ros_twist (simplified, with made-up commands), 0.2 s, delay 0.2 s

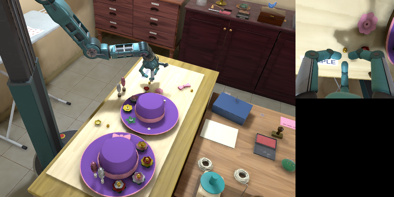R 573 37 50, 0 0 -100, -82 -58 0, 20, tips 0 -18 136, 16 9 137, -16 9 137. Base. Camera 351 -1162 1001, 13 72 -68, 99 -13 5

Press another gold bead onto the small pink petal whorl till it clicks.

twist: {linear: {x: 0.001, y: -0.002, z: -0.027}, angular: {x: 0.00, y: 0.00, z: 0.00}}
gripper: {position: 0.020}
thumb: {thumb_x: 0.000, thumb_y: 0.000, thumb_z: 0.000}
index: {index_x: 0.000, index_y: 0.000, index_z: 0.000}
middle: {middle_x: 0.000, middle_y: 0.000, middle_z: 0.000}
cmd_vel: {linear: {x: 0.000, y: 0.000}, angular: {z: 0.00}}
